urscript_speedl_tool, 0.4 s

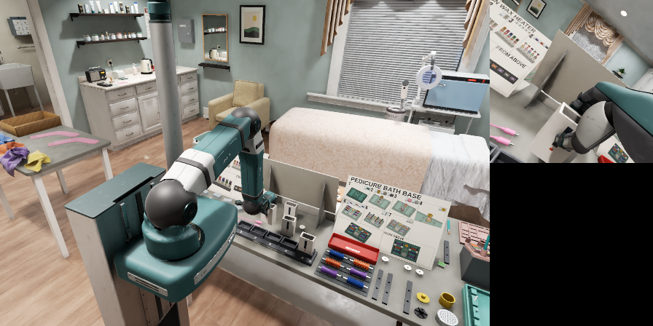R 115 785 1061, 14 91 39, 54 -40 74, 34, tips 15 22 124, 21 72 125, 4 72 125. Base. Camera 958, 1 46 89, 100 -1 0

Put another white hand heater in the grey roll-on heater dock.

speedl(in_tool([0.056, -0.085, 0.095, 0.10, 0.03, -0.13]), a=5)
rq_move(203)
set_thumb([0.000, 0.000, 0.000])
set_index([0.000, 0.000, 0.000])
set_middle([0.000, 0.000, 0.000])
set_base([0.000, 0.000, 0.000])
